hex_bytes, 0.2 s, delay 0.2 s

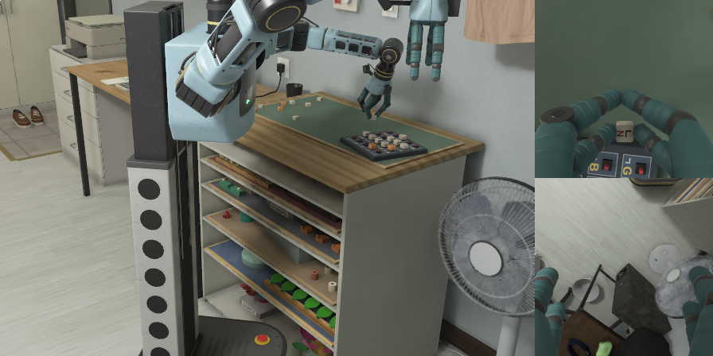R 292 239 1116, 0 100 0, 15 0 99, 112, tips 19 -66 131, 19 66 131, -19 66 131, -19 -66 131. L 340 556 1890, -17 94 30, 87 0 50, 0, tips 19 4 131, 19 -9 131, -19 -14 131, -19 16 131. Base. Camera 636, 0 39 92, 100 -1 0

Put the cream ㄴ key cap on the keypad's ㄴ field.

7FD7FB8018008008000008008008008008008008008008008008008006C58617CE7D580C83DFF5800800800800800800800800800800800800800800800
